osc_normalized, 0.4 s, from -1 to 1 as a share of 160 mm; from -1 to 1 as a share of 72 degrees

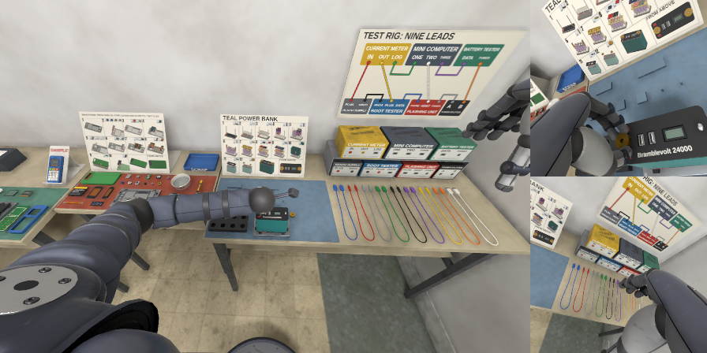R 444 -193 560, 0 0 -100, 100 0 0, 96, tips 15 -12 123, 21 106 124, 4 106 125, -13 107 122, -28 104 102. L 525 198 122, 0 0 -100, -81 -59 0, 15, tips 15 -32 123, 24 -62 124, 6 -62 124, -10 -40 63, -21 -39 57. Base. Camera 126 27 740, 66 24 -71, 34 -94 0

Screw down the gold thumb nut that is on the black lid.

[0.000, 0.000, 0.000, 0.000, 0.000, 0.000, -1.00, 0.000, 0.000, 0.000, 0.000, 0.000, 0.000, 0.000, 0.000, 0.000, 0.000, 0.000, 0.000, 0.000, 0.000, 0.000, 0.000, -0.001, -0.001, 0.006, 0.002, -0.626, 1.00, 0.003, -0.011, -0.001, -0.004, 0.011, 0.000, 0.000, 0.011, -0.005, 0.000, 0.001, -0.016, -0.002, -0.007, -0.014, 0.000, 0.000, 0.000]
